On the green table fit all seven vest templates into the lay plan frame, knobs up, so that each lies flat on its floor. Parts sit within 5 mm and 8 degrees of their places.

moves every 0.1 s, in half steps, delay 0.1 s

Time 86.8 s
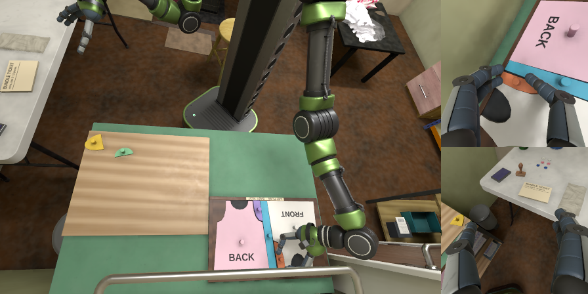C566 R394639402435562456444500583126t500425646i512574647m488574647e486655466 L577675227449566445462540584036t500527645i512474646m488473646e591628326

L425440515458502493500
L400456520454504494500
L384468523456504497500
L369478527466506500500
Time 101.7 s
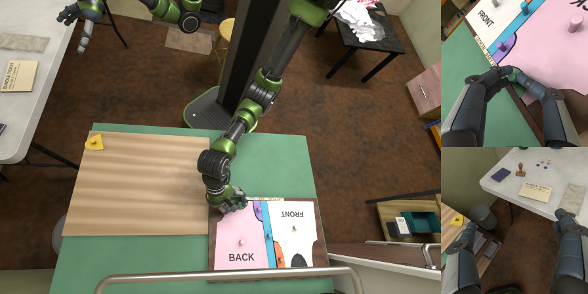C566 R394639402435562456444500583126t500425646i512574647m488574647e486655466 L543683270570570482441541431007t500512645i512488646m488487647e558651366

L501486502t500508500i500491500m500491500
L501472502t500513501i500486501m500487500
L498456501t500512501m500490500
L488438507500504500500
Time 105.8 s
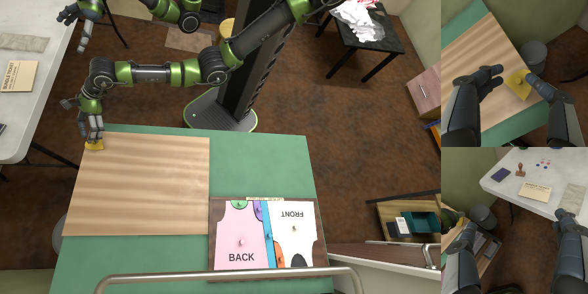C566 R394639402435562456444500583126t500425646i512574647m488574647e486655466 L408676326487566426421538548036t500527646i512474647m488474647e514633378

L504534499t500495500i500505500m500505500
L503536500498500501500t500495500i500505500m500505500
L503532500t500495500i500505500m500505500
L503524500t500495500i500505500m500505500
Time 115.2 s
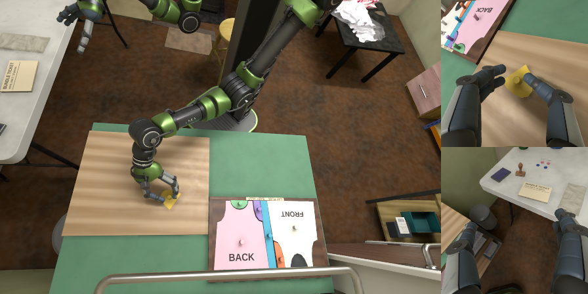C566 R394639402435562456444500583126t500425646i512574647m488574647e486655466 L480680276553566447415538463028t500523645i512479647m488478646e535642363

L501524502t500496500i500505500m500505500
L501516502t500496500i500505500m500505500
L501510502498500501500t500496500i500505500m500505500
Lt500496500i500505500m500505500
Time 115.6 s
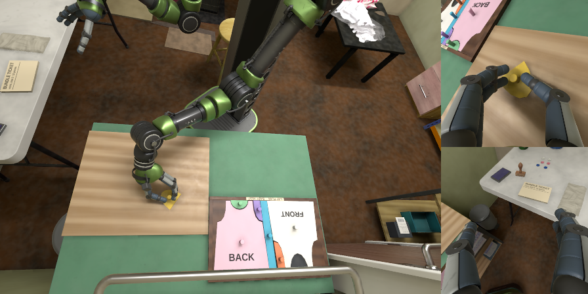C566 R394639402435562456444500583126t500425646i512574647m488574647e486655466 L480683276553566447415538462017t500518645i512484647m488484647e535643363

Lt500496501i500505500m500505500
Lt500497501i500506500m500505500
Lt500496501i500506500m500505500
Lt500501500i500506500m500501500
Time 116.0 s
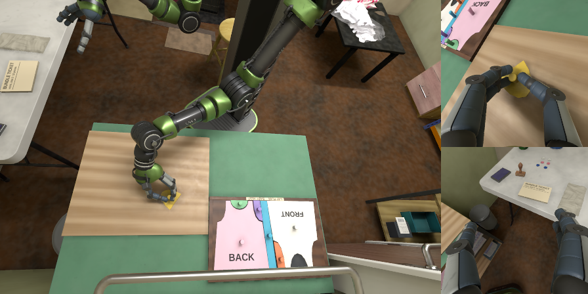C566 R394639402435562456444500583126t500425646i512574647m488574647e486655466 L480684276553566446415537462007t500513646i512490647m488488647e535643363

Lt500499500i500503500m500501500
Lt500496498i500503498m500504498
Lt500492497i500504497m500507497
Lt500490496i500506497m500509497
Li500506497m500508497
L503496500t500494498i500504498m500506498
L503480500t500495498
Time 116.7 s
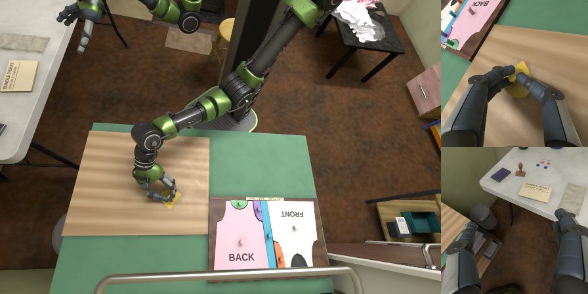C566 R394639402435562456444500583126t500425646i512574647m488574647e486655466 L480684276553566447415538462003t500511645i512493646m488489647e535643363

L504460499i500503499
L518438493500504500500
L537426485500508500500
L573432469500516500500
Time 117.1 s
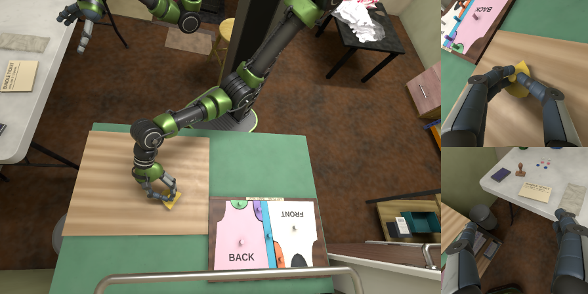C566 R394639402435562456444500583126t500425646i512574647m488574647e486655466 L482676275552566446415538464004t500512645i512492646m488489647e537643363

L605448455500524503500
L628468444500530503500
L639482440500534503500
L641492438498534504500
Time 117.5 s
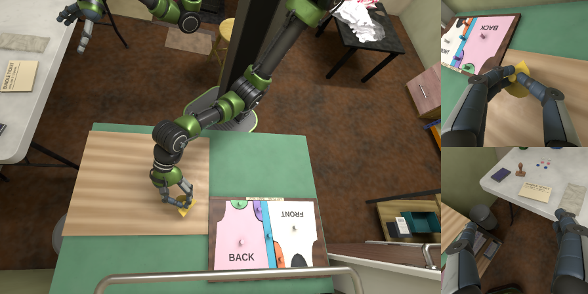C566 R394639402435562456444500583126t500425646i512574647m488574647e486655466 L502670266541567438409536479004t500512645i512492646m488489647e549648365

L643496437498534504500
L643498437498534504500
L643496437498534501500
L643498437498536501500
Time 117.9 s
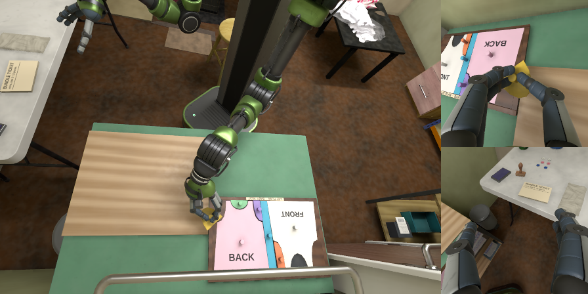C566 R394639402435562456444500583126t500425646i512574647m488574647e486655466 L520670257529568432406534494004t500512645i512492646m488489647e561652368

L643498437498536501500
L643498437500534503500
L643496437500534503500
L643496437500534503500
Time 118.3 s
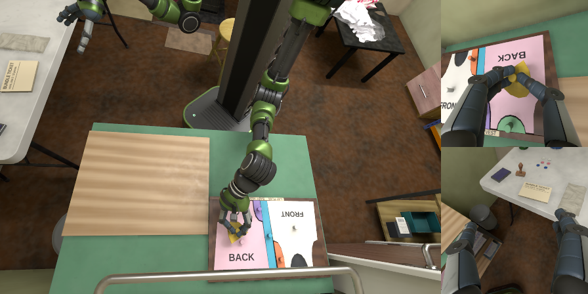C566 R394639402435562456444500583126t500425646i512574647m488574647e486655466 L542670246515568428406533511004t500512645i512492646m488489647e568652365

L643496437500534503500
L644498436501534504500
L644498436501534504500
L643496437503536503500
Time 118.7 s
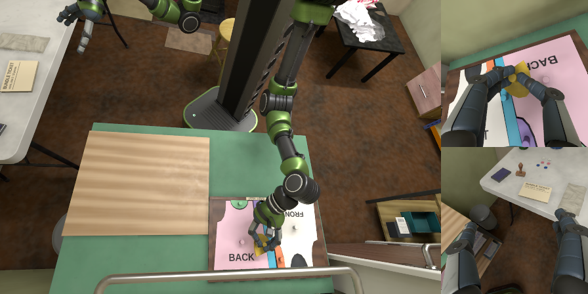C566 R394639402435562456444500583126t500425646i512574647m488574647e486655466 L567670235499569427410531531004t500512645i512492646m488489647e576648355

L640498437501534502500
L632500440501532502500
L622506446501530502500
L604516456501524502500
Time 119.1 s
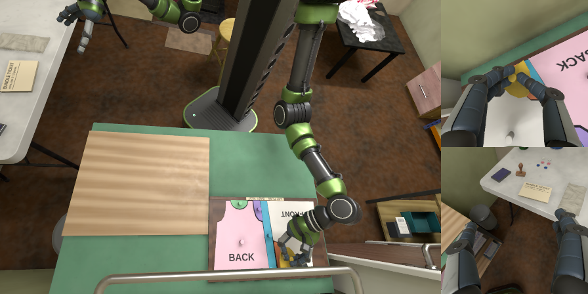C566 R394639402435562456444500583126t500425646i512574647m488574647e486655466 L584671226487569429416530545004t500512645i512492646m488489647e586640341

L583526465501520502500
L555534478
L531536490500508500500t500494497m500507497
L512530498t500495498
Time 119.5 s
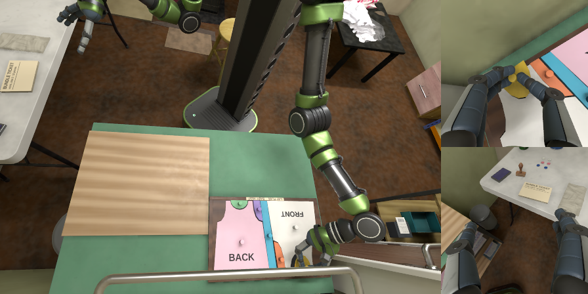C566 R394639402435562456444500583126t500425646i512574647m488574647e486655466 L595676221479569431420529552004t500512645i512492646m488489647e593632333

L504522502
L501514502m500506498
L501508502
hold
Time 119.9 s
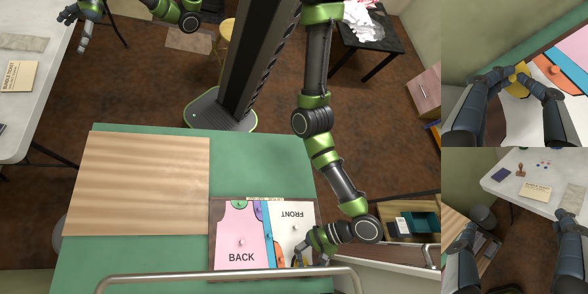C566 R394639402435562456444500583126t500425646i512574647m488574647e486655466 L595679221479569431420529553004t500512645i512493646m488489647e594632332

hold
L500498503
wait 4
L498498504
hold
hold
